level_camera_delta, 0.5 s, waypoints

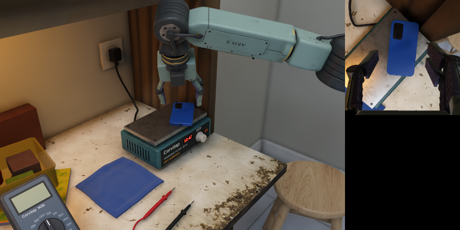R 14 378 774, 7 90 44, 100 -8 -1, 78. Camera 523, -1 49 87, 100 2 0

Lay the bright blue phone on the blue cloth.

R504538514500510497500
